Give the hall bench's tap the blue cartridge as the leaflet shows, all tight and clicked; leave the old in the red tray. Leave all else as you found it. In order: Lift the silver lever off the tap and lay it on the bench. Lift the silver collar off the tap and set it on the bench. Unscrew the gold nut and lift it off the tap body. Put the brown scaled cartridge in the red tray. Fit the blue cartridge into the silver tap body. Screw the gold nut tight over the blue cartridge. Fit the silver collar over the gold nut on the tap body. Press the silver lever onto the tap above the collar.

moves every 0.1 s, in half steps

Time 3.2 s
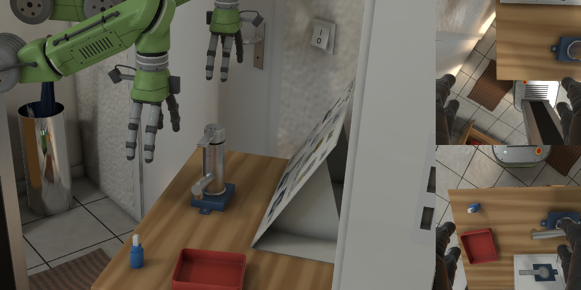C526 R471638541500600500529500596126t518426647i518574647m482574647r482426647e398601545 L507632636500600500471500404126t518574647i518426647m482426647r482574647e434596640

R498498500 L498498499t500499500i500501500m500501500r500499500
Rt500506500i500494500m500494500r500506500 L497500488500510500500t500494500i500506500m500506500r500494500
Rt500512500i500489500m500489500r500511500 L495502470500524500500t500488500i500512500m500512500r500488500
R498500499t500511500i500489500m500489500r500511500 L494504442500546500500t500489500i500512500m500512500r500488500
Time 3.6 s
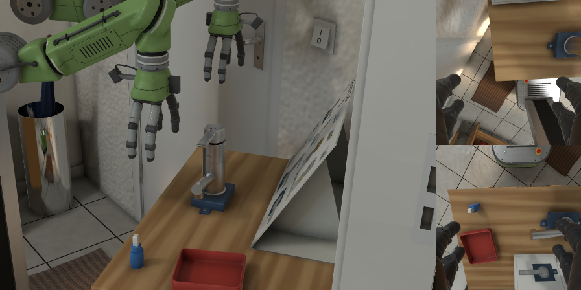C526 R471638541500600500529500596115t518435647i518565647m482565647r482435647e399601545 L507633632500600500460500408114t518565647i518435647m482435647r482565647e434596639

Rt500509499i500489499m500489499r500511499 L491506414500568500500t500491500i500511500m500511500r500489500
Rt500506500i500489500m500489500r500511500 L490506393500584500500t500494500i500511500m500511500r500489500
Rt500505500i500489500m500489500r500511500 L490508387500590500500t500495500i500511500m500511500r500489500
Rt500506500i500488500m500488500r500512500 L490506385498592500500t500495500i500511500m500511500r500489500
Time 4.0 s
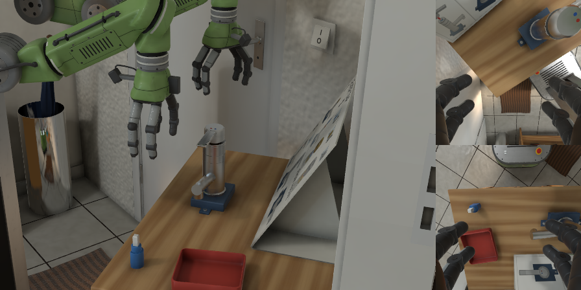C526 R471638541500600500529500596093t518443647i518552647m482552647r482448647e399601545 L505634610500600501414501449092t518557647i518448647m482448647r482552647e435598632

Rt500507500i500489500m500489500r500511500 L489508383498594500500t500493500i500511500m500511500r500489500
Rt500508500i500489500m500489500r500511500 L490508387498590500500t500492500i500511500m500511500r500489500e516502459
Rt500508500i500488500m500488500r500512500 L490508393498586499500t500491500i500512500m500512500r500488500e514490459
Rt500508500i500490500m500490500r500510500e502502500 L491506414498572499500t500491500i500512500m500512500r500488500e510484467
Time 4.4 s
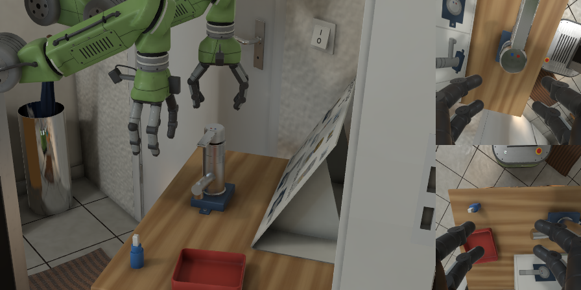C526 R471638541500600500529500596070t518453647i518539647m482539647r482461647e398601545 L503636586500600501401500511070t518547647i518461647m482461647r482539647e439598623

Rt500509500i500495500m500495500r500505500 L493504438498552499500t500491500i500505500m500505500r500495500e510490475
Rt500509500i500497500m500497500r500503500e502504500 L496500466498528500500t500492500i500505500m500505500r500495500e507494486
Rt500502500 L497500488498510500500t500490500i500504500m500504500r500496500e505500495
Rt500510498i500482496m500482496r500518496 Lt500496499i500508498m500508498r500492498e504502499
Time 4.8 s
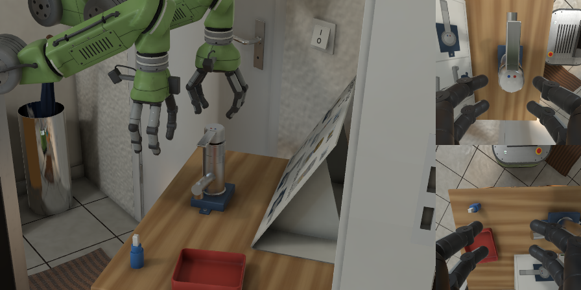C526 R471638540500600500529500596058t518461647i518534647m482534647r482466647e399602545 L502637580500600500404500529052t518536647i518468647m482468647r482532647e440597619

Rt500503500i500499500m500499500r500501500 Lt500482496i500528492m500528492r500472492
Rt500503500i500499500m500499500r500501500 Lt500496500i500501500m500501500r500501500
Rt500500501i500508502m500508502r500492502 Lt500488498i500511498m500511498r500489498
Lt500505502i500486504m500486504r500514504
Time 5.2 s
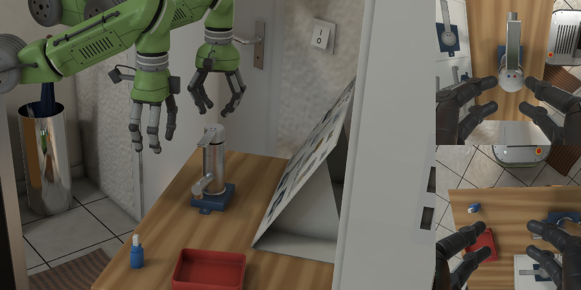C526 R471638541500600500529500596051t518465647i518532647m482532647r482468647e399602545 L502637580500600500404500529029t518525645i518480645m482480645r482520645e440597619

R496498501i500503500m500503500r500497500 L496496501i500490502m500490502r500509502
hold
hold
hold
hold
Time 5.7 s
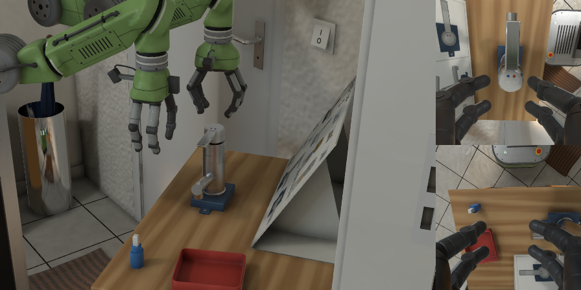C526 R471638541500600500529500596052t518466647i518534647m482534647r482466647e398602545 L502636580500600500404500529045t518531647i518469647m482469647r482530647e440597620

L495516503e495506503
L491536506500502500500e487514507
R496498501 L491550504e487524507
L495552503
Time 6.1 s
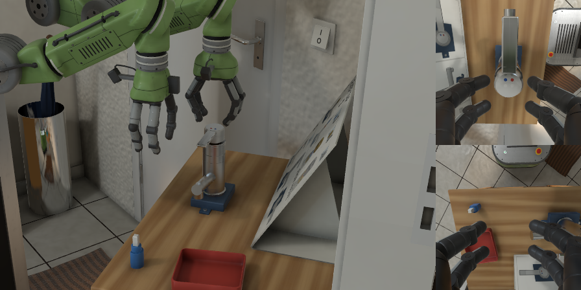C526 R471638541500600500529500596052t518466647i518534647m482534647r482466647e398602545 L501643581500600500404500529045t518531647i518469647m482469647r482531647e438599621

L498548500
L498538500
L498522500
L498508500
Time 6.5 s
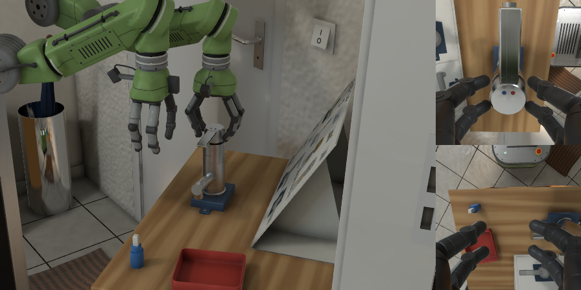C526 R471638541500600500529500596052t518466647i518534647m482534647r482466647e398602545 L501651581500600500404500529045t518531647i518469647m482469647r482531647e437604621

hold
hold
Lt500497500i500503500m500503500r500497500
Lt500491500i500509500m500509500r500491500
L496498501t500496500i500503500m500503500r500497500
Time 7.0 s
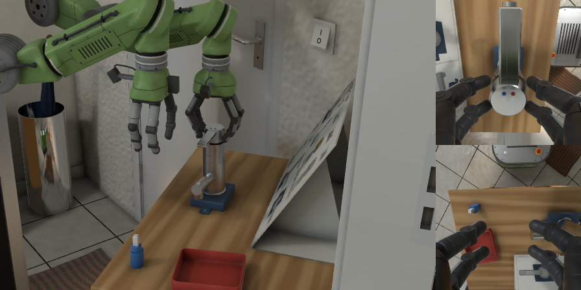C526 R471638541500600500529500596052t518466647i518534647m482534647r482466647e398602545 L501651581500600500404500529039t518527647i518472647m482472647r482528647e437604621

Lt500492498i500511497m500511497r500489497
Lt500497500i500502500m500502500r500497500
Lt500495500m500504500r500495500
L498498500t500497499i500505499m500505499r500496499
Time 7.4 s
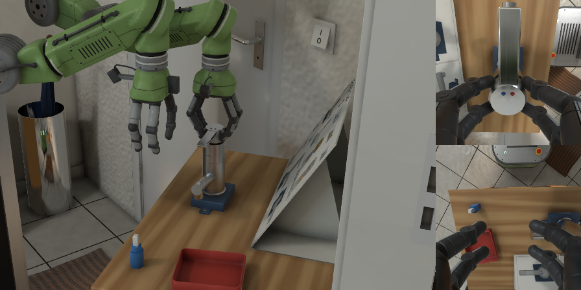C526 R471638541500600500529500596052t518466647i518534647m482534647r482466647e398602545 L501651581500600500404500529030t518522647i518476647m482477647r482522647e437604621

Lt500488496i500519494m500518494r500483494
Lt500481491i500530487m500529487r500472487
Lt500479491i500532485m500531485r500470486
L498494500m500530486
L498476499i500530486m500529487
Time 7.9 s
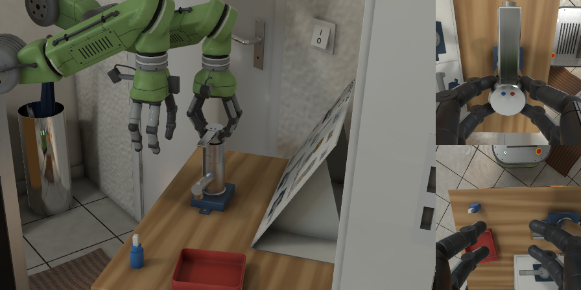C526 R471638541500600500529500596052t518466647i518534647m482534647r482466647e398602545 L501651581499600500404499529026t519520646i518478646m482479645r482519645e437604621

L497454503r500472487
L496436517500502498500
R499500504 L495440538500506500500
R511502520 L495480569500510500500
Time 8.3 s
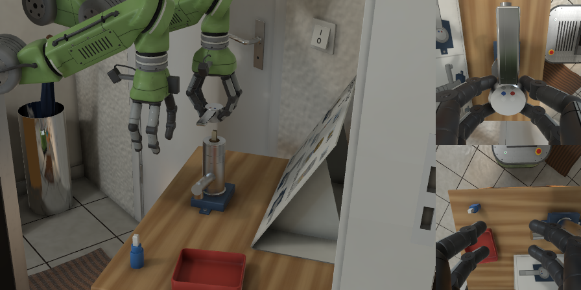C526 R471638541500600500529500596052t518466647i518534647m482534647r482466647e398602545 L500640586501600499405501532026t519520646i518478646m482480645r482519645e436599623

R527504543 L493528595500514502500
R548508568 L492558607500518502500
R561510588 L494562607500518502500
R568512598e566488533 L493566605502516500500
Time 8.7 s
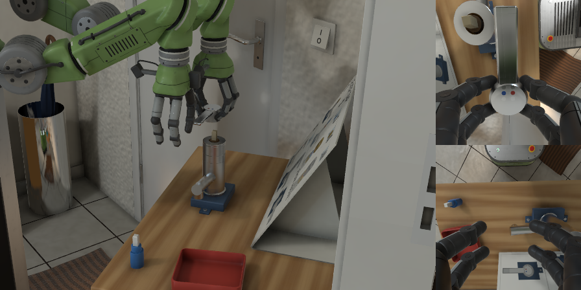C526 R482640556499600499529501596052t518466647i518534647m482534647r482466647e408603549 L500651607500600499410500544026t520520646i518478646m482481645r482519645e430606632

R571512602 L493572597502516500500
R569512600 L491584581502514500500
R565510595 L493596564500510500500
R550508574 L494606543502506500500
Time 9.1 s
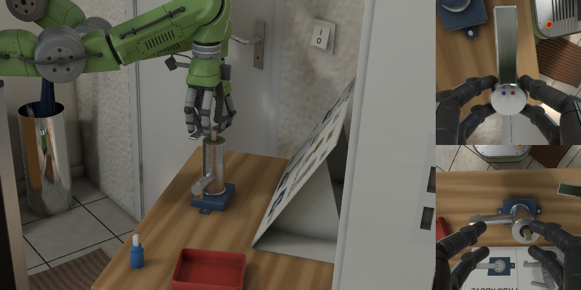C526 R497643576498600499529501596052t518466647i518534647m482534647r482466647e424600557 L499670624499600499414500551026t520520646i518478646m482481645r482519645e424617637

R534504551 L496608526502504500500
R517502525e513492511 L496590509i501531486m501526488r501473487
L496566499
L497540495
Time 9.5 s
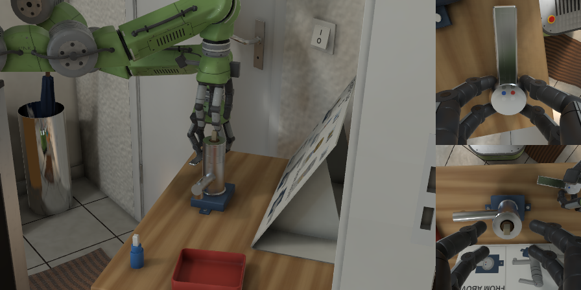C526 R500644581499600500529501596052t518466647i518534647m482534647r482466647e428599561 L499688626499600500415499553026t520520646i518478646m482481645r482518645e423624638

L497524497
L498512499
L498502499500500498500
Lt498480491i501531486m501526488r501474488
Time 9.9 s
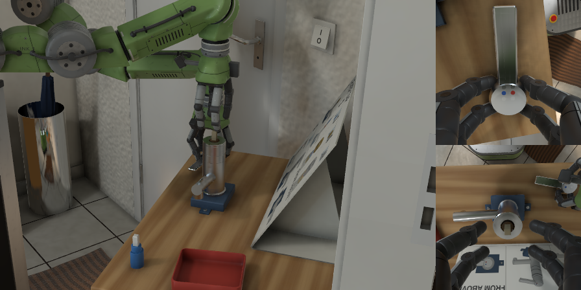C526 R500644581500600500529500596052t518466647i518534647m482534647r482466647e428599561 L498691626500600500415500553026t520520646i518478646m482481645r482518645e422625638

Li501531486m501526488r501474488
Li501531485m501526488r501474487
Li501531485m501526488r501474487
R497498497 Li501531486m501526488r501474488
L499498496i501531486m501526488r501474488
Li502531486m502526488r502474488
Li502531486m502526488r502474488
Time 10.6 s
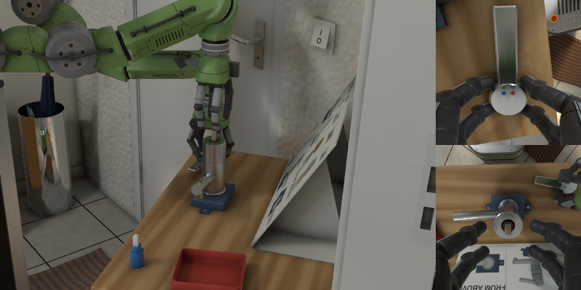C526 R500644581500600500529500596052t518466647i518534647m482534647r482466647e428599561 L499691625500600500415500553026t520520646i518478646m482481645r482518645e422625638

Li502531486m502526488r502474488
Li502531486m502526488r502474488
R498508499 Lt499490496i501516494m501514495r501486495
R497524497 Lt500501500i500501500m500501500r500499500
R497540497 Li500499500m500499500r500501500
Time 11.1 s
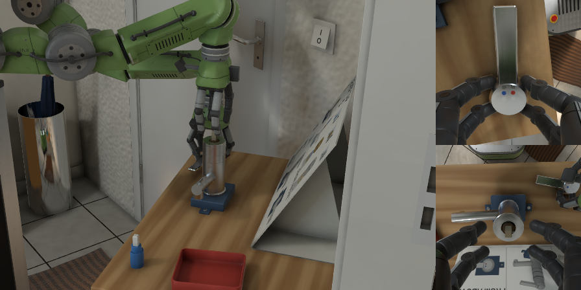C526 R500646581500600500529500596052t518466647i518534647m482534647r482466647e428600560 L499691625500600500415500553028t520521646i518478646m482480646r482519645e422625638

R498552499 Lt500501500i500499500m500499500r500501500
R498552499 L498500499t500501500i500499500m500498500r500501500
R498544499 Lt500502500i500498500m500498500r500502500
R498530499 Lt499507500i500493500m500491500r500509500
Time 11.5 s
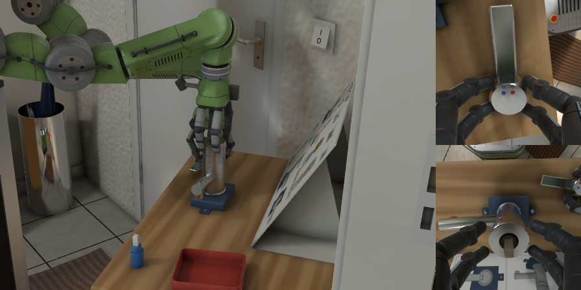C526 R500658580499600500529500596052t518466647i518534647m482534647r482466647e427606560 L499691625500600500415500553033t520524646i518475646m482478646r482522646e422625638

Lt499509500i500493500r500511500
Lt499505500i500496500
Lm500497500r500503500
Lm500499501r500500501
Rt500506500i500495500m500495500r500505500
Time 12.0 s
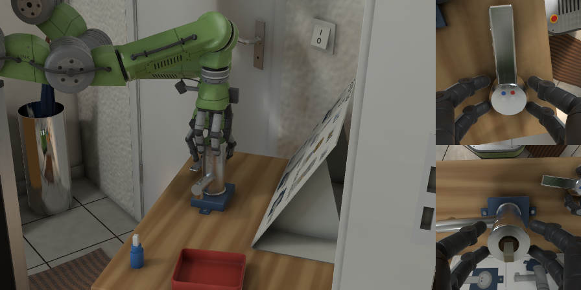C526 R501658580500600500529500596052t518466647i518534647m482534647r482466647e427607560 L499691625500600500415500553045t519531646i518469646m482470646r482531646e422625638

R498500500t500511500i500489500m500489500r500511500
Rt500509500i500492500m500492500r500508500
Rt500510497i500485496m500485496r500515496
Rt500523490i500468486m500467486r500533486
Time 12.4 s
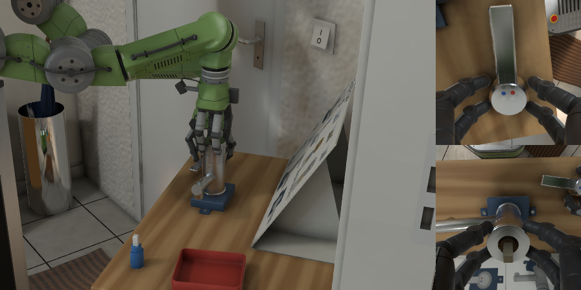C526 R501659581500600500529500596035t518474647i518526646m482526647r482473647e427607560 L499691625500600500415500553045t519531646i518469646m482470647r482531647e422625638

Rt500535481i500453472m500452471r500549471
R496484501t500536481i500452470m500450469r500550469 L498486500
R496462501 L496466501
R496442499t499533482i500453471m500452470r500548470 L496446499e502496500
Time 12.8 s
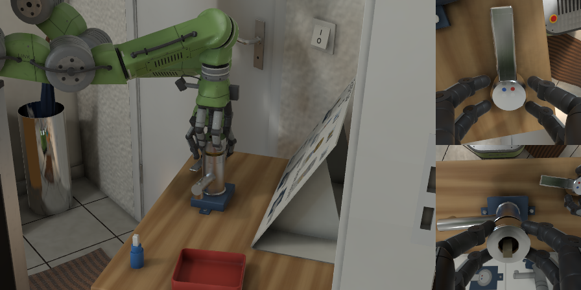C526 R501657581500600500529500596030t520478645i518523645m482524645r482476645e427606560 L499689625500600500415500553045t519530646i518470646m482470647r482531647e422624638

R496432499t499532484i500455473m500454473r500546473 L498432499e506496499
R491426490500498500500 L500424498
R481426474500496500500 L500424500
R465458451500492500500 L499418496500508502500
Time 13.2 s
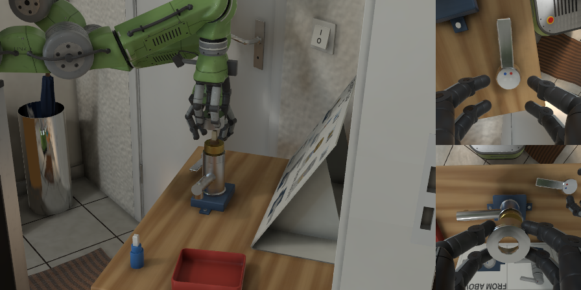C526 R499641579501600500527500596030t520478645i518524645m482524645r482476645e426598559 L499673626501600500415501553045t519530646i518470646m482470647r482531647e423621638

R446504425500486502500 L499402488500522502500
R434540409499482502500 L498398476500548500500
R430552404499480502500 L499412463500580500500
R434560409498482500500 L501436454500602502500
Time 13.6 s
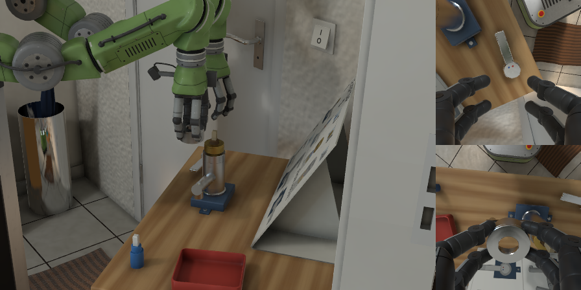C526 R487645562501600501516499599030t520478645i518524645m482524645r482476645e413604551 L499654621501600499437501578045t519530646i518470646m482470647r482531647e426613637

R440572416499484502500 L502460452500612502500
R449586428499486502500e441538478 L502478452500614502500
R459600444499488502500 L502488452500614500500
R470610462498492500500 L502492452500612500500
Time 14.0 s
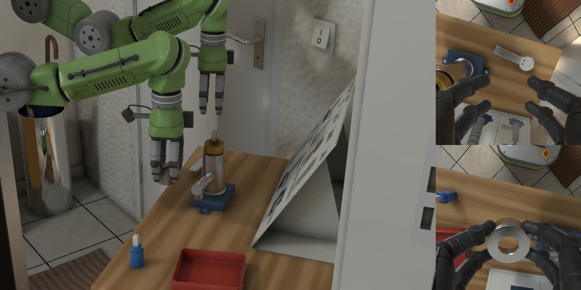C526 R476663547500600501505499600030t520478645i518524645m482524645r482476645e400613546 L499648611500600500515500599045t519530646i518470646m482470647r482531647e430612633

R482616480 L500492452500612500500
R492606492 L500492452500612500500
R496584499 L500494452500612500500
R498556500 L500494452498612500500
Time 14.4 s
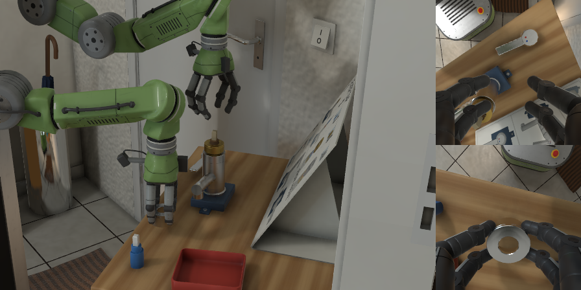C526 R474683544499600500504500600030t520478645i518524645m482524645r482476645e397621546 L500646602500600501577500564045t519530646i518470646m482470647r482531647e434612629

R498536500 L501492454498612500500
R498520500 L501490454498612500500
Rt498531484i501454473m501454472r501546472 L500492452500612500500
L500492452500614498500
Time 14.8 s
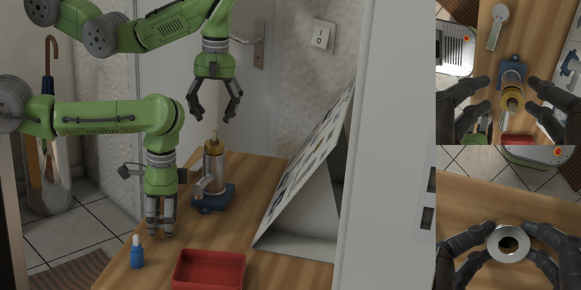C526 R474690544500600500504500600030t520478645i518523645m482524645r482476645e397623546 L500645591499600501597501478045t519530646i518470646m482470647r482531647e437610624

Ri501455473m501454472r501546472 L500492452498614499500
Rt499532484i501454473m501453472r501546472 L499492457498602500500
Ri501454473m501453472r501547472 L499494465500586500500
Ri501454472m501453471r501547471 L499496478500558498500
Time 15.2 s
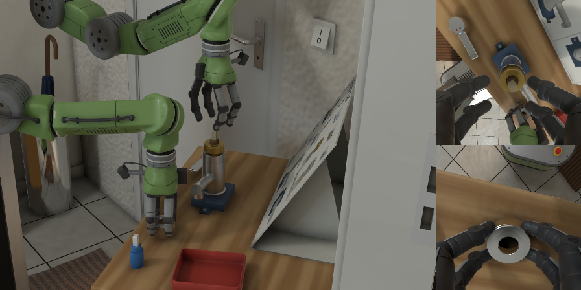C526 R474690544500600500504500600030t519478645i518523645m482524645r482476645e397623546 L500644582499600501562501422045t519530646i518470646m482470647r482531647e440609619

Ri501454473m501453472r501547472 L498496490498528499500
Ri501454473m501453472r501547472
Ri501454473m501453472r501546472
Ri501454473m501453472r501546472
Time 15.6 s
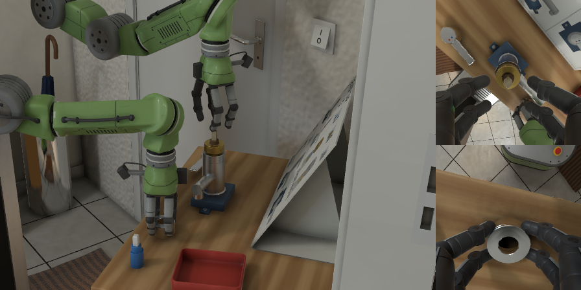C526 R474690544500600500504500600030t519478645i518523645m482524645r482476645e397623546 L501644580500600500546500411045t519530646i518470646m482470647r482531647e440609619

Ri501454473m501453472r501546472
Ri502454473m502453472r502546472
R499500502i502454473m502453472r502546472 L499498502
R499500504i502454473m502453472r502546472
Ri502454473m502453472r502546472
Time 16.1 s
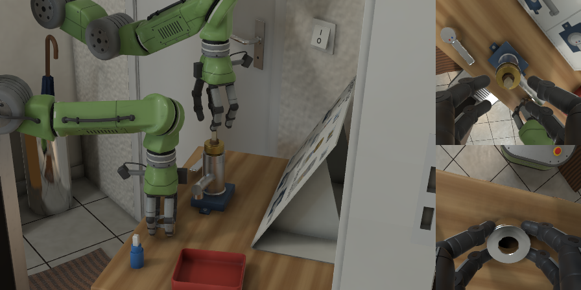C526 R474690544500600500504500600030t519478645i518523645m482524645r482476645e397623546 L501644580500600500546500411045t519530646i518470646m482470647r482531647e440609619

Ri502454473m502453472r502546472
Ri502454473m502453472r502546472
Rt499524489i501463482m501463481r501537481 L498502500
Rt500509497i501486496m501486496r501514496 L498518500
Rt500499500i500500501m500500501r500500501 L499536502e499518502
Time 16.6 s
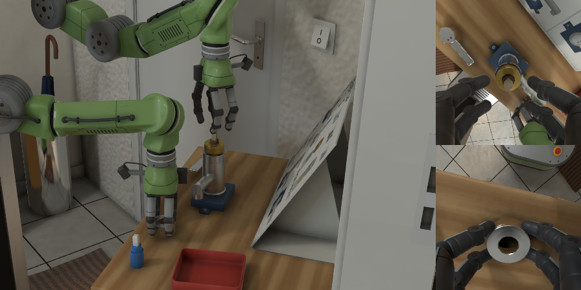C526 R474690545500600500504500600032t520476645i518524646m482525646r482475646e397623546 L501646580500600500546500411045t519530646i518470646m482470647r482531647e440610619

Rt500499500i500501500m500501500r500499500 L499550502e493518506
Rt500499500i500501500m500501500r500499500 L499554502
Rt500499499i500501499m500501499r500499499 L499552502
Rt499495500i500505500m500505500r500495500 L498540500
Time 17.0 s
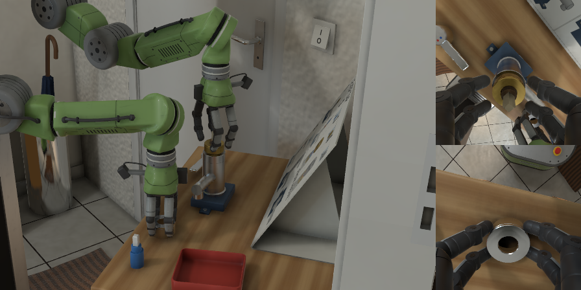C526 R474690545500600500504500600036t520474645i518526646m482527646r482473646e397623546 L501656581500600500546500411045t519530646i518470646m482470647r482531647e438615620

Rt499492501i500508500m500508500r500493500 L498524500
Rt499492502i500508501r500493501
Rt499496501i500504501m500504501r500496501
R498498500
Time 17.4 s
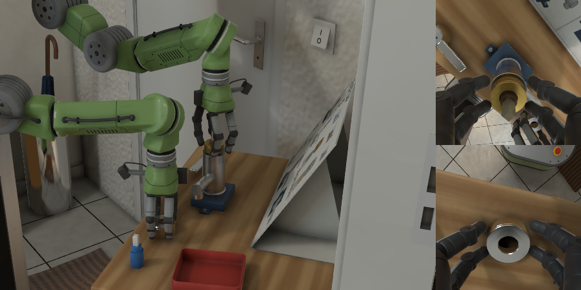C526 R474690545500600500504500600052t518466647i518534647m482534646r482466647e397623546 L501659581500600500546500411045t519530646i518470646m482470647r482531647e438617621

R498494500 Lt500498501i500502501m500503500r500497500
R498478500 Lt500493501i500508501m500509500r500491500
R498456499 L496498501t500489500i500512500m500511500r500488500
R496428491500504500500 Lt500494499i500508498m500508498r500492498
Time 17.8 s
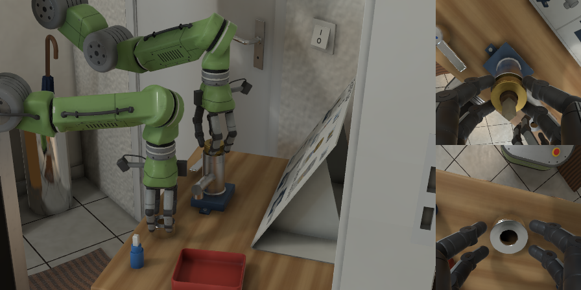C526 R474684544500600500504500600052t518466646i518534647m482534647r482465647e396622546 L501659581500600500546500411029t519523647i518477647m482478647r482523647e438617621

R492406484500512500500 Lt500482493i500526490m500525490r500475490
R488392476500518500500 Lt500472486i500538479m500539478r500460478
R486388470500522502500 Lt499468483i500543474m500543474r500455473
R486386468500524502500 Lt499468483i500543473m500543473r500455472
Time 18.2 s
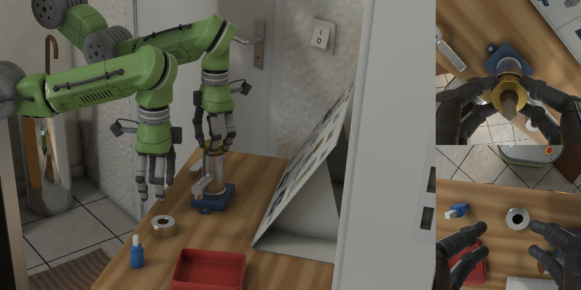C526 R472665540501600500515500599052t518466646i518534647m482534647r482466647e395615545 L500660580500600500546500411024t520520645i518480645m482482645r482519645e438617621

R486392468500524502500 Lt498469484i500543474m500541475r500458474
R487414474499518502500 Lt498470485i500542475m500540476r500458475
R492440484499512502500 L499496502500490500500t498471486i500541476m500539477r500459476
R496468493 L499496502500450500500
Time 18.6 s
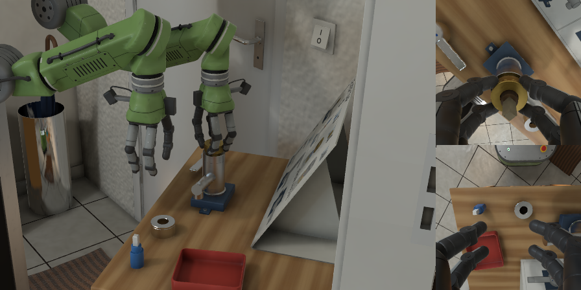C526 R470645534501600500529500596052t518466646i518534647m482534647r482466647e396606544 L500660580500600500552500414024t520520645i518480645m482482645r482519645e438617621

L499496502500406500500t498472486i500540477m500538478r500460477
L499496502502382500500
L499496502502378500500i500539478m500537479r500461478
L499496502500378500500
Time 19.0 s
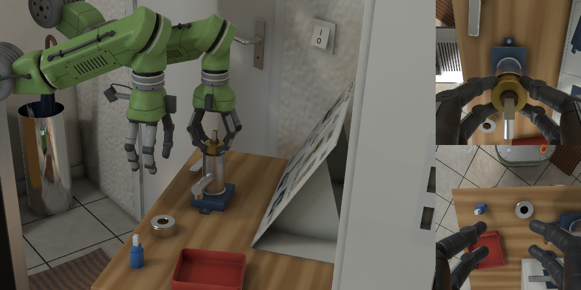C526 R470645534500600500529500596052t518466646i518534647m482534647r482466647e396605544 L501660580500600500598500480023t520520645i518480645m482482645r482519645e437614621

L499496504500376500500
L499496504500376500500
L497496505500378500500
L497496505500378500500t498473487
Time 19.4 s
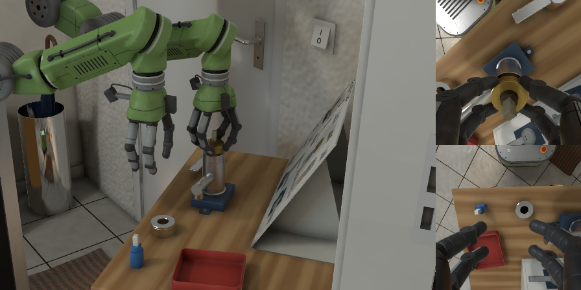C526 R470645534500600500529500596052t518466646i518534647m482534647r482466647e396605544 L501660580500600500583500555023t520520645i518480645m482482645r482519646e436609622

L497496505500378502500
L497496505500378502500e502484500
R496498501 L495496503500378500500t498474487i501538478m501536479r501462478
L495496503500378500500
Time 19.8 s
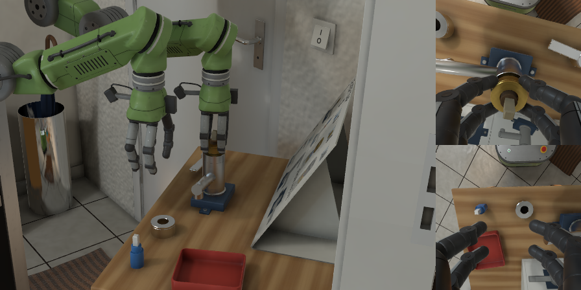C526 R470645534500600500529500596052t518466646i518534647m482534647r482466647e396605544 L501660580500600500499500600023t520519645i518480645m482482645r482519645e436606622

L495496503500378500500i501538479m501536480r501462479
L495496503500378500500
L495496503500378500500
L495496503500378500500
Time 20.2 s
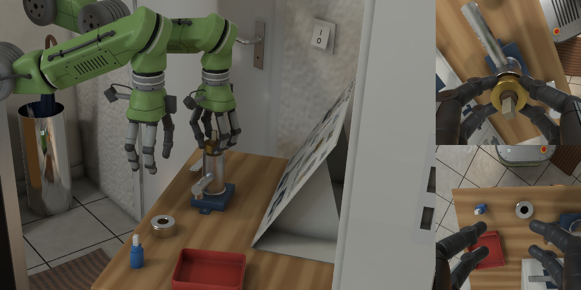C526 R470645534500600500529500596052t518466646i518534647m482534647r482466647e396605544 L501659580500600500422500562023t520519645i518480645m482482645r482519645e435601622

L494496501500378500500
L494496501500378500500e502490500
L494496501498378500500e502498500
L494496501498378500500e502500500
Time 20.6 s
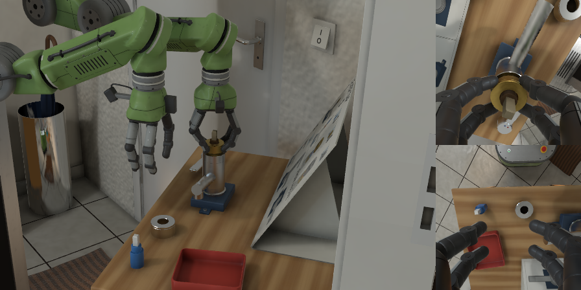C526 R470645534500600500529500596052t518466646i518534647m482534647r482466647e396605544 L501659581500600500402500479024t520520645i518480646m482482645r482519645e435599622

L496496501500378500500e502498500
L496496499500378500500i501538479m501536480r501463479e501500498
L496496499500386500500e501500498
L496496501500428500500i501538479m501536480r501463479
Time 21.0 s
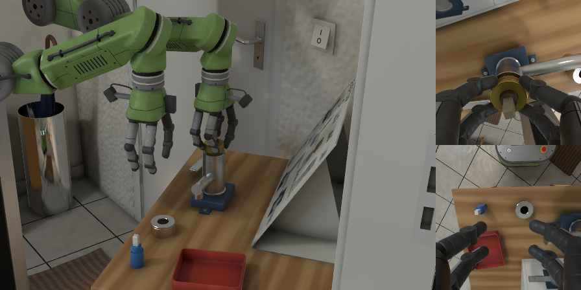C526 R470645534500600500529500596052t518466646i518534647m482534647r482466647e396605544 L501659581500600500449500414024t520520645i518480645m482482645r482519645e435599622

L498496500500472500500i501538479m501536480r501463479
Li501538479m501536480r501462478
Li501538479m501536480r501462479
Li501538479m501536480r501462478
Li501538479m502536480r501462478
Li502538479m502536480r502462478
L496494499i502538479m502536480r502462479
